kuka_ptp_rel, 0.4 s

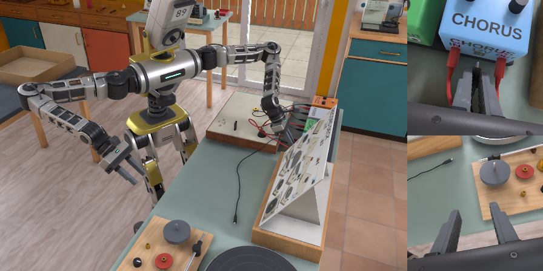R joints 69 105 -80 129 -85 29 -10, 400 -331 180, 66 39 -64, 50 -86 0, 41. L joints 94 69 -119 114 -136 64 94, 463 372 50, 46 28 -84, 52 -85 0, 11. Torso joints 392. Base. Camera 1224 -653 948, -66 48 -58, 59 81 -1

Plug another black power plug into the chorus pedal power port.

L: PTP_REL {A1 -0.06, A2 -0.42, A3 0.34, A4 -1.84, A5 0.86, A6 -0.90, A7 -1.30}
L: GRIP(0.0)
